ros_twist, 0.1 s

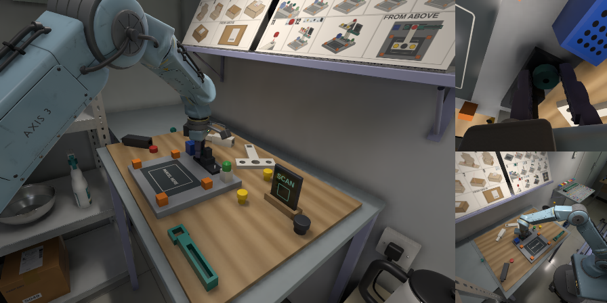R 645 -133 64, 0 0 -100, 100 2 0, 30. Camera 43 -358 392, 87 19 -44, 24 -97 5

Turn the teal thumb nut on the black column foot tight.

twist: {linear: {x: 0.008, y: 0.026, z: -0.008}, angular: {x: 0.00, y: 0.01, z: -1.88}}
gripper: {position: 0.023}
